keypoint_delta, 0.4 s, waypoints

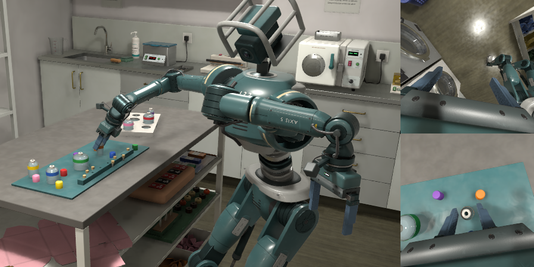R -378 655 1765, -48 86 17, 32 -1 95, 44. L 312 503 943, 0 100 0, -39 0 92, 110. Base. Camera 706, 1 32 95, 100 -4 0

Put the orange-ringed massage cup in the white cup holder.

R500500500510500528490501471 L500500500 B500500500
